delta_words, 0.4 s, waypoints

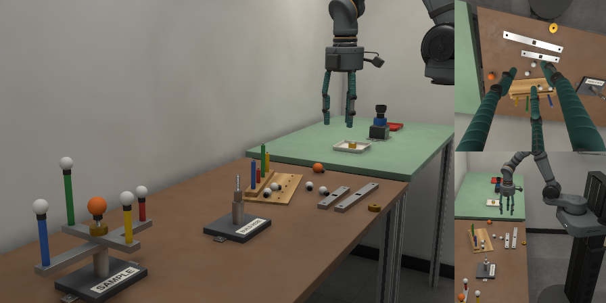R 313 237 1331, 1 100 0, 34 0 -94, 62. Base. Camera 1253, 0 24 97, 100 0 0

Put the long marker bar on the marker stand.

R right 42 down 113 near 27 ccw 28 close 11 B500500500
